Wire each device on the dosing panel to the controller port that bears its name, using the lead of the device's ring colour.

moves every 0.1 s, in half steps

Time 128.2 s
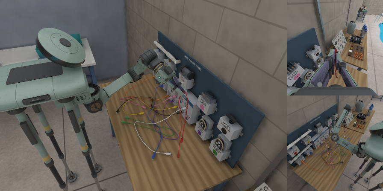C539 R544641429563545437430500429002e485675529

hold
hold
hold
hold
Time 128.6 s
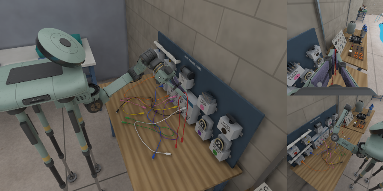C539 R544641429563545437430500429002e485675529

hold
hold
hold
hold
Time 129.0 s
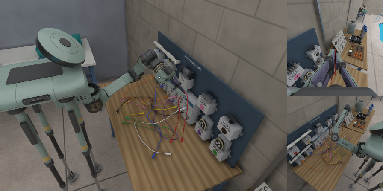C539 R544641429563545437430500429002e485675529

hold
hold
hold
hold
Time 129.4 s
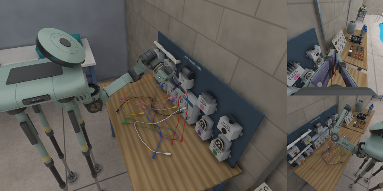C539 R544641429563545437430500429002e485675529

hold
hold
hold
hold
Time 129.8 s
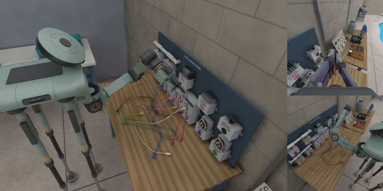C539 R544641429563545437430500429002e485675529

hold
hold
hold
hold
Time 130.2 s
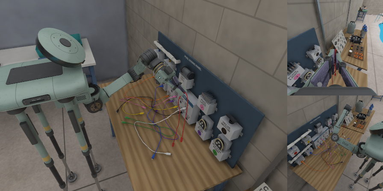C539 R544641429563545437430500429002e485675529

hold
hold
hold
hold
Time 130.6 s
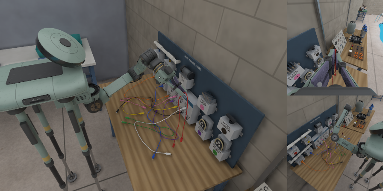C539 R544641429563545437430500429002e485675529

hold
hold
R511504488
R526508474503504500500
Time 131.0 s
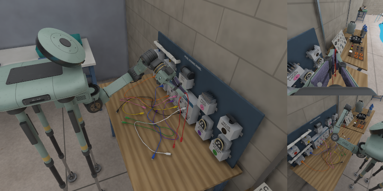C539 R546641427563545437429500429002e486675529

R548516454505508503500
R564526436508510507500
R572542427510512510500
R568556425514514512500e529496412
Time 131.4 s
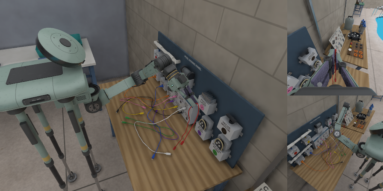C539 R559648414555554435424500435002e492675515

R554576436520514515500e523500420
R534592450524514517500e519506431
R514606463529516520500e517510438
R497606474530514522500e513512449
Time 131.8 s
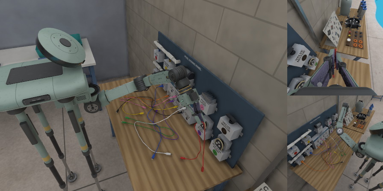C539 R565668404539571442417500445002e496676500

R478608479532514521500e512514457
R467610481531512519500e511520468
R454610481529512517500e509524480
R444606478528514516500e507526484
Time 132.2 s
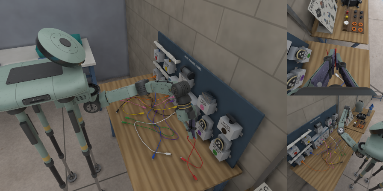C539 R557690400524586456412500452002e498681493

R436600477527514514500e507528484
R433596477526512513500e508528481
R426594475524512511500e508526481
R423590475522512511500e506526482
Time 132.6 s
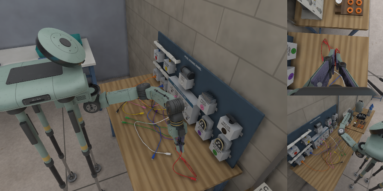C539 R542711395513595470408501461002e500686490

R417588474520510509500e507526477
R420584474520506509500e504524476
R422584473518504509500
R419586473516504507500
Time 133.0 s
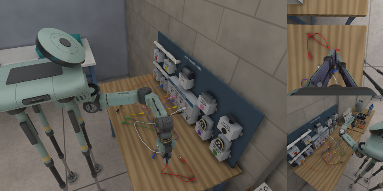C539 R526729389507598483406500465002e501692485

R422584473515502506500
R421586471514500504500e502530468
R425586473512500506500e501528466
R425586473512500506500e499532460
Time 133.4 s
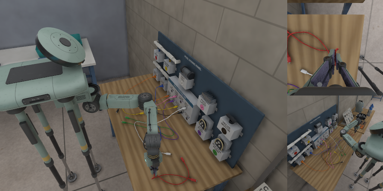C539 R509747384503600493406500465002e502698478

R427586474511500504500e497536461
R432582473508500504500e496538460
R443566477505500503500e495530465
R455556482505500503500e496524470
